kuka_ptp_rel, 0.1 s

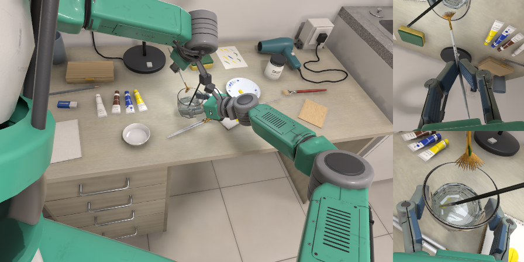R joints 78 22 76 61 -19 -29 95, 686 -41 46, 29 84 -47, 94 -33 0, 85. L joints 113 -10 56 60 95 75 -47, 660 3 209, 47 31 -83, -84 45 -30, 4. Torso joints 255. Camera 52 -146 704, 62 6 -78, 25 -96 12

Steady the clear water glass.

R: GRIP(79.0)
L: PTP_REL {A1 -0.22, A2 -0.07, A3 -0.10, A4 -0.14, A5 -0.10, A6 -0.12, A7 0.04}
L: GRIP(0.0)
